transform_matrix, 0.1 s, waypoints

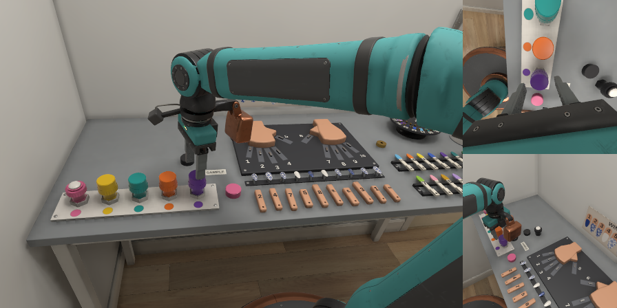R 307 340 99, -2 5 -100, 85 52 0, 57. Camera -226 234 527, 81 3 -59, 8 -100 5
matrix: -0.522 0.853 -0.024 0.307 0.852 0.522 0.047 0.340 0.052 0.004 -0.999 0.099; gripper: 0.057

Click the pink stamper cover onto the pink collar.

matrix: -0.669 0.743 -0.003 0.323 0.743 0.669 0.001 0.263 0.002 -0.001 -1.000 0.071
